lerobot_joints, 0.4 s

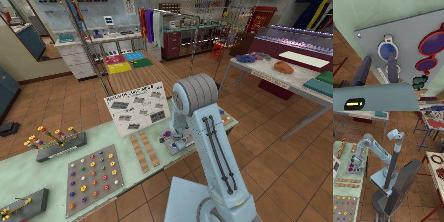R joints -44 40 -9 127 18 17 57, 384 240 27, 0 0 -100, 72 70 0, 40. Torso joints 550. Base. Head 15 46. Camera 17 205 713, 67 18 -72, 26 -97 0
{"j1.pos": -43.6, "j2.pos": 39.9, "j3.pos": -8.8, "j4.pos": 126.6, "j5.pos": 18.2, "j6.pos": 17.0, "j7.pos": 56.5, "grip.pos": 56, "t1.pos": 550.1, "forward.pos": 0.0, "left.pos": 0.0, "turn_left.pos": 0.0, "pan.pos": 14.8, "tilt.pos": 45.9}

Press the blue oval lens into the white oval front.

{"j1.pos": -42.6, "j2.pos": 40.9, "j3.pos": -7.7, "j4.pos": 127.3, "j5.pos": 19.2, "j6.pos": 14.9, "j7.pos": 56.4, "grip.pos": 56, "t1.pos": 550.0, "forward.pos": 0.0, "left.pos": 0.0, "turn_left.pos": 0.0, "pan.pos": 14.6, "tilt.pos": 46.0}
